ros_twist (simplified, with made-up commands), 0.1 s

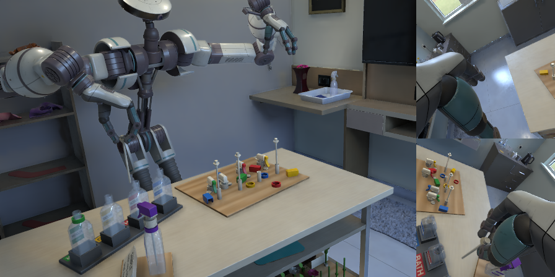R 669 -545 340, 0 1 -100, 61 79 1, 13, tips 21 41 153, 34 74 154, 8 74 154. L 544 365 467, 0 0 -100, -100 0 0, 119, tips 21 14 152, 30 -130 154, 6 -130 154. Base. Camera 1637 -1059 656, -72 63 -31, 68 73 -9

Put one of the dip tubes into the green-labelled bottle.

right_twist: {linear: {x: -0.022, y: -0.272, z: -0.024}, angular: {x: 0.04, y: -0.01, z: 0.23}}
right_gripper: {position: 0.000}
right_thumb: {thumb_x: 0.000, thumb_y: 0.000, thumb_z: 0.000}
right_index: {index_x: 0.000, index_y: 0.000, index_z: 0.000}
right_middle: {middle_x: 0.000, middle_y: 0.000, middle_z: 0.000}
left_twist: {linear: {x: 0.000, y: 0.000, z: 0.000}, angular: {x: 0.00, y: 0.00, z: 0.00}}
left_gripper: {position: 0.119}
left_thumb: {thumb_x: 0.000, thumb_y: 0.000, thumb_z: 0.000}
left_index: {index_x: 0.000, index_y: 0.000, index_z: 0.000}
left_middle: {middle_x: 0.000, middle_y: 0.000, middle_z: 0.000}
cmd_vel: {linear: {x: 0.000, y: 0.000}, angular: {z: 0.00}}
